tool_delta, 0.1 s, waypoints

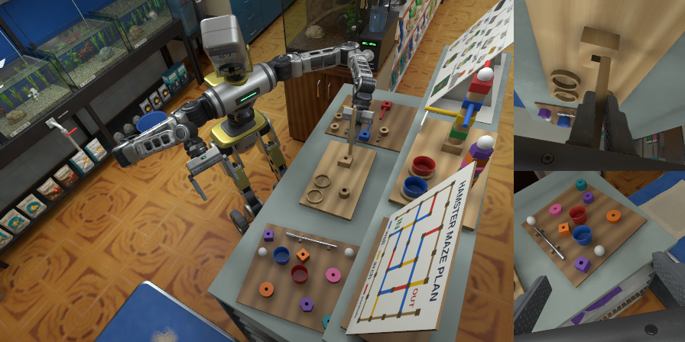R -240 764 607, 43 64 -63, -83 0 -56, 110. L 233 882 868, -29 79 -54, 88 0 -47, 11. Base. Camera 1010, -12 75 65, 99 16 0

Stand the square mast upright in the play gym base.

R501500499499500501500 L493490512500500500490 B500500500
